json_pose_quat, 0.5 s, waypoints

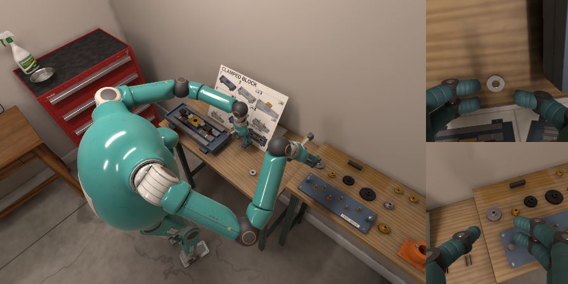R 563 -391 230, 69 -6 -72, -9 -100 0, 41, tips 0 -30 145, 12 29 146, -12 29 147. L 497 -48 27, 0 1 -100, 2 100 1, 36, tips 0 27 129, 12 -26 130, -12 -26 130. Base. Camera 5 -710 1066, 28 56 -78, 82 -56 -11
{"right": {"position": [0.563, -0.391, 0.230], "rotation": [0.015, 0.926, -0.044, 0.375], "gripper": 0.041, "thumb": [0.000, -0.030, 0.145], "index": [0.012, 0.029, 0.146], "middle": [-0.012, 0.029, 0.147]}, "left": {"position": [0.497, -0.048, 0.027], "rotation": [0.002, 0.012, 1.000, 0.005], "gripper": 0.036, "thumb": [0.000, 0.027, 0.129], "index": [0.012, -0.026, 0.130], "middle": [-0.012, -0.026, 0.130]}, "base": [0.000, 0.000, 0.000]}

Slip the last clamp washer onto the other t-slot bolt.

{"right": {"gripper": 0.042, "thumb": [0.000, -0.031, 0.145]}, "left": {"position": [0.497, -0.048, -0.002], "rotation": [0.003, 0.012, 1.000, 0.004]}}
